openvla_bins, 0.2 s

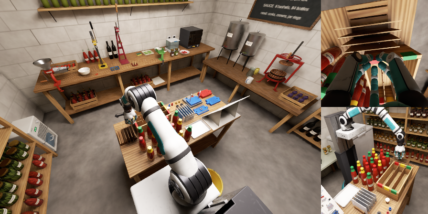R -258 130 1039, 0 69 73, 56 -60 57, 20, tips 0 -19 147, 17 -6 147, 11 14 147, -11 15 147, -18 -6 147. Base. Camera 1010, 0 -70 -72

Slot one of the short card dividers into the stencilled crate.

111 138 122 126 148 150 33 128 128 128 128 128 128 128 128 128 128 128 128 128 128 128 128 128 128
